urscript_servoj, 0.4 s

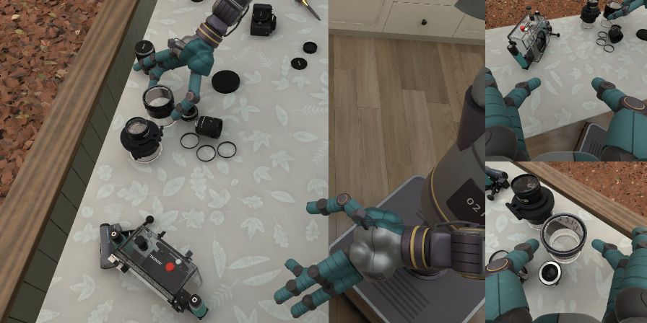R joints 77 54 10 75 69 37 -43, 553 -903 829, 77 -2 -63, -4 -100 -2, 130, tips 0 -82 232, 37 151 217, 0 76 235, -37 152 216. L joints -9 56 7 132 153 41 -119, 560 -226 943, 39 -71 -58, -88 -48 0, 125, tips 0 78 232, 37 -164 207, 0 -75 235, -37 -164 207. Torso joints 165. Camera 877 -60 1803, -32 -42 -85, -79 62 -1
servoj([1.3507, 0.9497, 0.1828, 1.3153, 1.1962, 0.6497, -0.7521]) # right
rq_move(91) # right
set_thumb([0.000, -0.082, 0.232]) # right
set_index([0.037, 0.151, 0.217]) # right
set_middle([0.000, 0.076, 0.235]) # right
set_ring([-0.037, 0.152, 0.216]) # right
servoj([-0.1567, 0.9741, 0.1138, 2.3022, 2.6790, 0.7231, -2.0835]) # left
rq_move(97) # left
set_thumb([0.000, 0.078, 0.232]) # left
set_index([0.037, -0.164, 0.207]) # left
set_middle([0.000, -0.075, 0.235]) # left
set_ring([-0.037, -0.164, 0.207]) # left
set_torso([0.165])

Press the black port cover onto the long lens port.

servoj([1.3375, 0.8172, 0.1409, 1.4972, 1.2714, 0.4888, -0.5958]) # right
rq_move(90) # right
set_thumb([0.000, -0.081, 0.232]) # right
set_index([0.037, 0.164, 0.207]) # right
set_middle([0.000, 0.077, 0.235]) # right
set_ring([-0.037, 0.165, 0.206]) # right
servoj([-0.1574, 0.9743, 0.1135, 2.3017, 2.6800, 0.7226, -2.0833]) # left
set_thumb([0.000, 0.079, 0.232]) # left
set_middle([0.000, -0.076, 0.235]) # left
